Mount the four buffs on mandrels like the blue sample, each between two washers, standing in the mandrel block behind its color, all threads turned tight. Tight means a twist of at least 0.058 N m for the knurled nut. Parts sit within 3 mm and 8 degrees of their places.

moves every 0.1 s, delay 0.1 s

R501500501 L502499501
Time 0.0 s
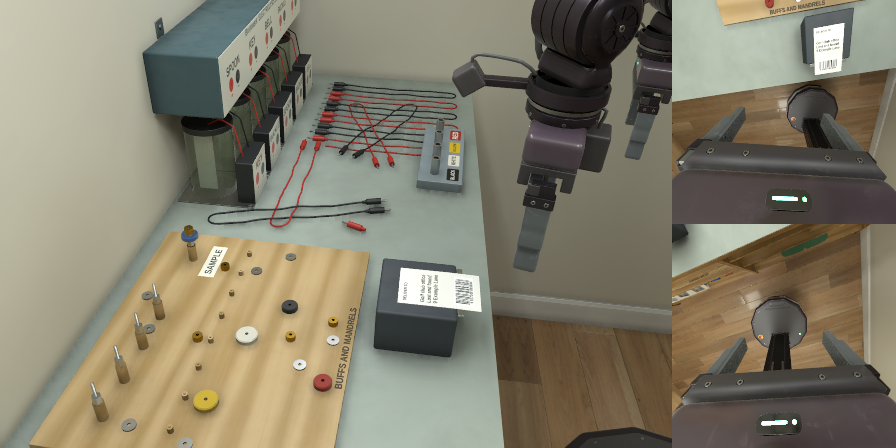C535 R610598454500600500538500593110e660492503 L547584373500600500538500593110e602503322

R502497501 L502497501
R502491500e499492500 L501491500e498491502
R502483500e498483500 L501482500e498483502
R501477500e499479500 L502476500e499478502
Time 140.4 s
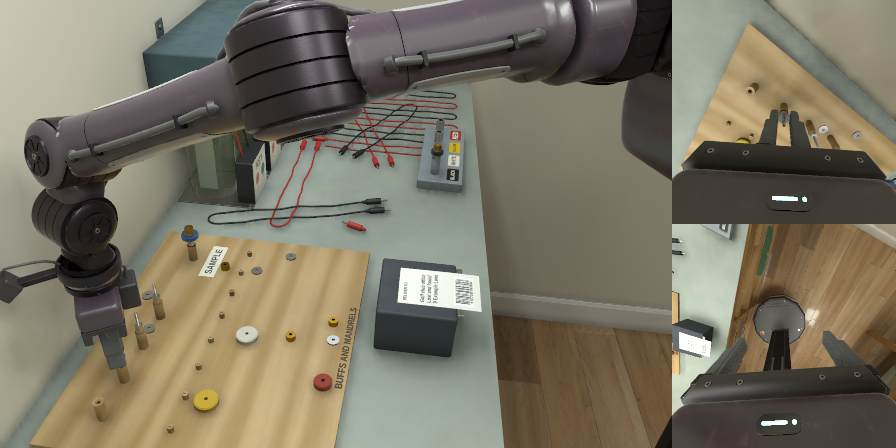C535 R611576464500600500595500530110e681469458 L427641381500600500462500593016e490536358

L501499499
L501499499
hold
hold
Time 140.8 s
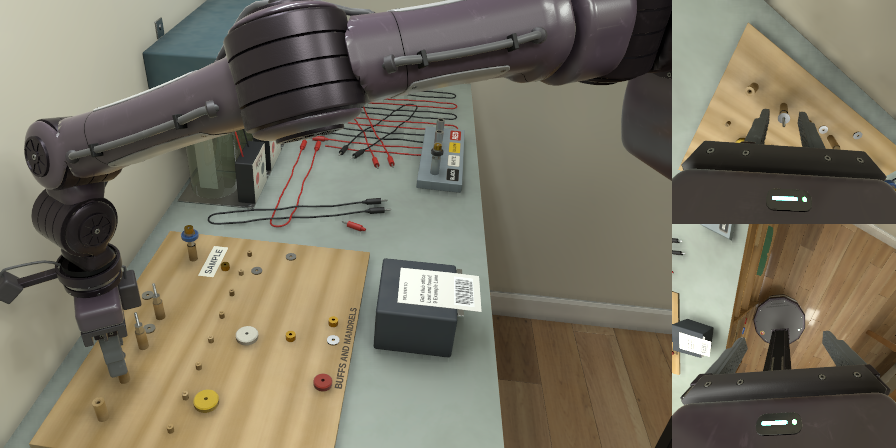C535 R611576464500600500595500530110e681469458 L427641381500600500462500593041e490536358

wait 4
L502498499
hold
hold
L502498500
L502494500
L502489499
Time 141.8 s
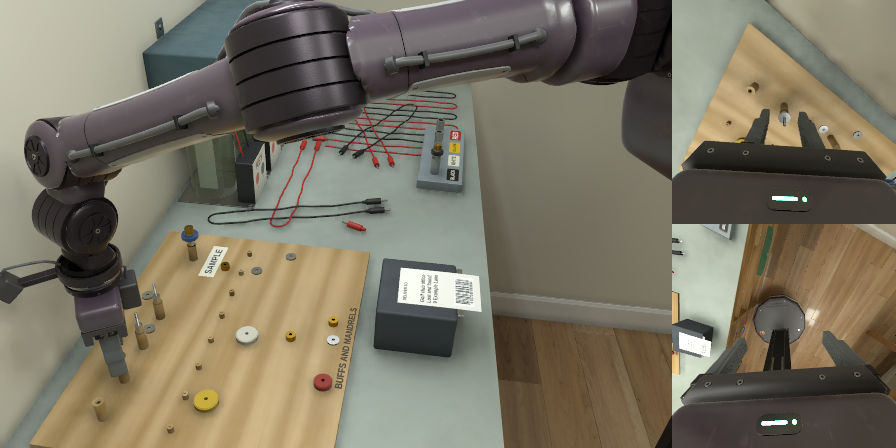C535 R611576464500600500595500530110e681469458 L427641381500600500462500593041e490536357

L503482500500501500500
L506477501500502500500
L516482506500505500500
L529490512500509500500e510504481
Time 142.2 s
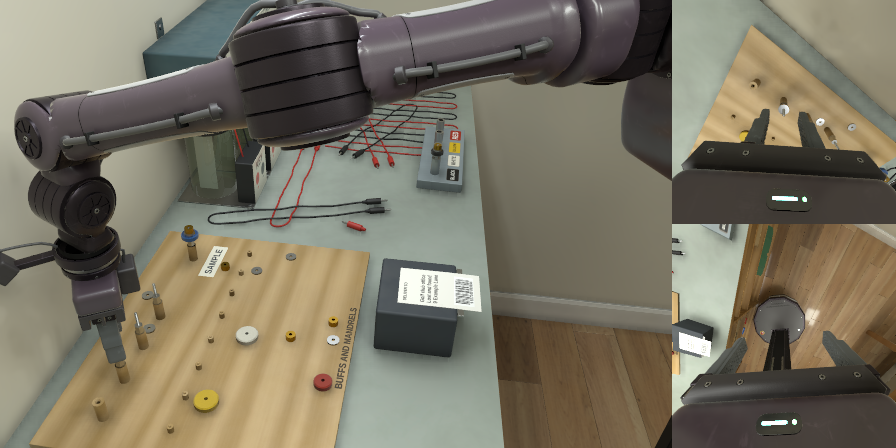C535 R611576464500600500595500530110e681469458 L428634381500600500464500593041e492536354

L540499518500512500500
L546506521500513500500
L548511521500514500500
L546514521500514500500
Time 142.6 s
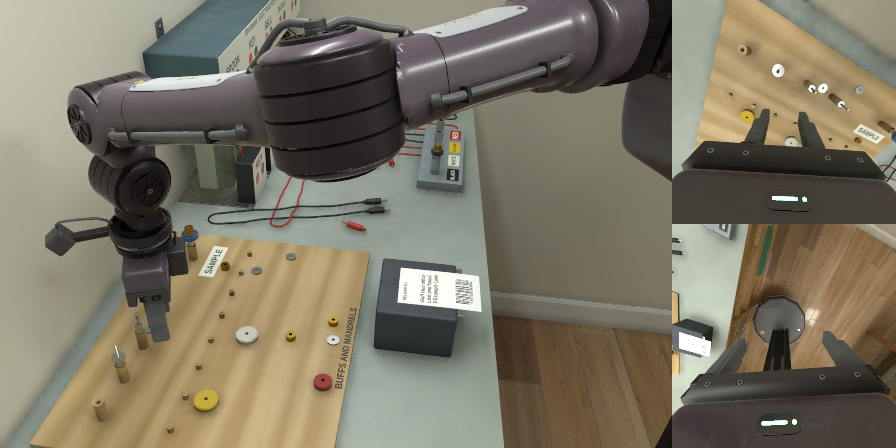C535 R611576464500600500595500530110e681469458 L444633389500600500480500598041e497537345

L539514518500512499500e502503498
L532514514500510499500
L525513511501508500500
L519512507500506500500
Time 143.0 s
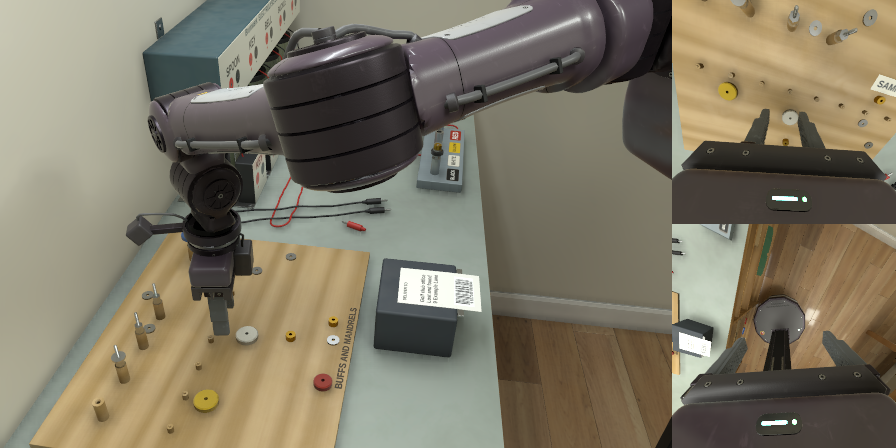C535 R611576464500600500595500530110e680469458 L461640397500600500499500600041e498537343

L512509504500504500500
L506506502501503500500
L502503500
L501500499500500500500
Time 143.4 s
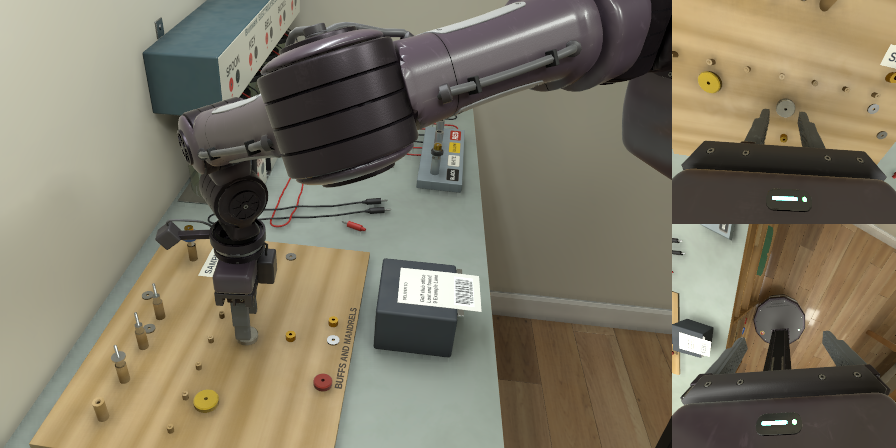C535 R611576464500600500595500530110e680469458 L466644400500600500506500600041e497537344

hold
hold
L500504500
L500509501
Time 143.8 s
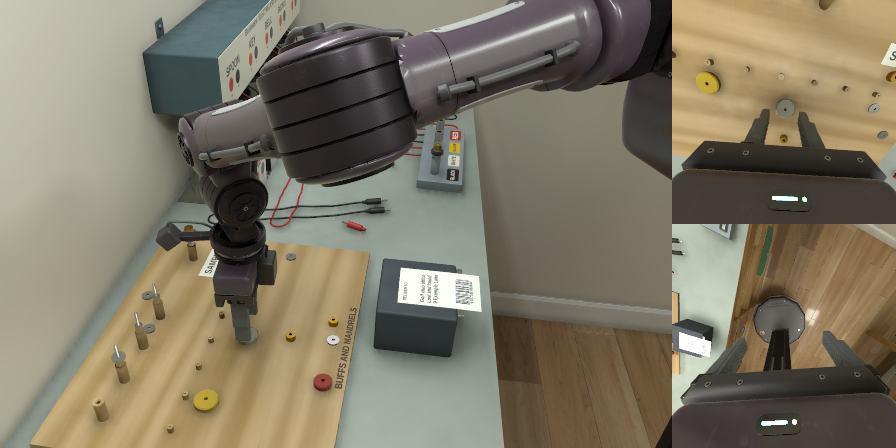C535 R611576464500600500595500530110e680469458 L466645400500600500506500600041e497537344

L500512501
L501513500
L501510499
L501505499
